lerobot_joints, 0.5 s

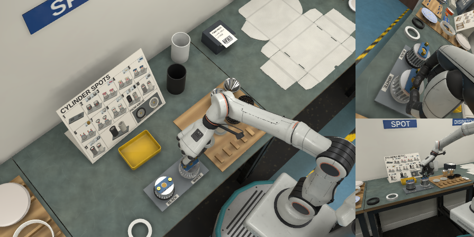R joints -4 -1 112 18 77 -114, 488 164 86, -2 0 -100, 17 99 0, 0, tips 23 52 154, 26 80 156, 9 64 89, -14 59 80, -31 59 73. Torso joints 325. Base. Camera 214 678 1566, 26 -36 -89, -76 -65 4
{"j1.pos": -3.9, "j2.pos": -0.6, "j3.pos": 112.2, "j4.pos": 18.1, "j5.pos": 77.5, "j6.pos": -114.1, "grip.pos": 0, "thumb_x.pos": 23.4, "thumb_y.pos": 51.9, "thumb_z.pos": 153.7, "index_x.pos": 26.0, "index_y.pos": 79.6, "index_z.pos": 155.8, "middle_x.pos": 9.1, "middle_y.pos": 63.5, "middle_z.pos": 89.4, "ring_x.pos": -14.4, "ring_y.pos": 59.3, "ring_z.pos": 80.4, "little_x.pos": -30.8, "little_y.pos": 59.1, "little_z.pos": 72.9, "t1.pos": 325.2, "forward.pos": 0.0, "left.pos": 0.0, "turn_left.pos": 0.0}

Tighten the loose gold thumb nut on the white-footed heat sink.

{"j1.pos": -9.1, "j2.pos": -14.5, "j3.pos": 125.7, "j4.pos": 18.7, "j5.pos": 47.4, "j6.pos": -64.9, "grip.pos": 0, "thumb_x.pos": 25.6, "thumb_y.pos": 58.9, "thumb_z.pos": 150.6, "index_x.pos": 26.9, "index_y.pos": 72.2, "index_z.pos": 151.9, "middle_x.pos": 9.1, "middle_y.pos": 63.4, "middle_z.pos": 89.5, "ring_x.pos": -14.4, "ring_y.pos": 61.5, "ring_z.pos": 79.2, "little_x.pos": -30.5, "little_y.pos": 59.1, "little_z.pos": 72.3, "t1.pos": 325.1, "forward.pos": 0.0, "left.pos": 0.1, "turn_left.pos": 0.0}
